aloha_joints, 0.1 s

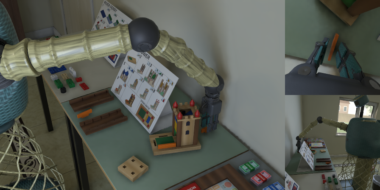R joints 107 27 16 68 -35 -44 6, 881 -441 39, -1 0 -100, 1 100 0, 31. Torso joints 700. Base. Camera -11 -1412 1140, 40 71 -58, 87 -50 -2
[1.861, 0.474, 0.286, 1.186, -0.614, -0.769, 0.100, 0.28, 0.700, 0.000, 0.000, 0.000]

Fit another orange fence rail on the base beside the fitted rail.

[1.850, 0.471, 0.287, 1.179, -0.612, -0.763, 0.098, 0.28, 0.700, 0.000, 0.000, 0.000]
